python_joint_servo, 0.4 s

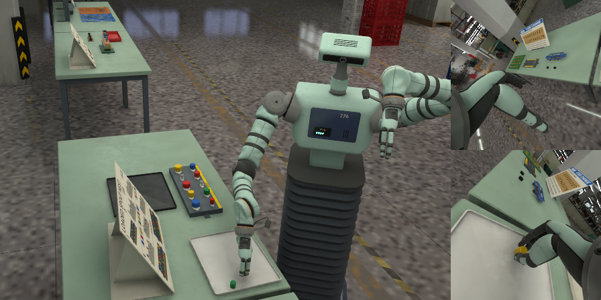R joints 41 21 -12 67 43 -74 28, 630 -238 34, 0 0 -100, 99 12 0, 13, tips 13 24 104, 18 48 105, 3 49 106. L joints 119 59 -77 91 121 -103 92, 523 121 484, 0 0 -100, -100 0 0, 81, tips 13 10 103, 18 -89 104, 3 -90 105. Torso joints 298. Base. Camera 1806 -103 1056, -88 -16 -44, -20 98 4
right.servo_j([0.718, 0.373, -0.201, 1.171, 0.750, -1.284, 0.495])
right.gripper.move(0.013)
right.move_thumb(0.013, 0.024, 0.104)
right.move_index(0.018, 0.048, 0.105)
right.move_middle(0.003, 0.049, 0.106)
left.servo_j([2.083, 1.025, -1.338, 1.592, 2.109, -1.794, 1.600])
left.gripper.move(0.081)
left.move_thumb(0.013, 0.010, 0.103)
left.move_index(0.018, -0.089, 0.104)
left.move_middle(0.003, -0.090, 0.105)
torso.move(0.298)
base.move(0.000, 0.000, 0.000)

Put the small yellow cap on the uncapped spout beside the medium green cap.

right.servo_j([0.529, 0.464, -0.104, 1.590, 0.903, -1.581, 0.616])
right.gripper.move(0.000)
right.move_thumb(0.013, 0.030, 0.103)
right.move_index(0.018, 0.044, 0.104)
right.move_middle(0.003, 0.046, 0.105)
left.servo_j([2.084, 1.025, -1.338, 1.594, 2.109, -1.794, 1.602])
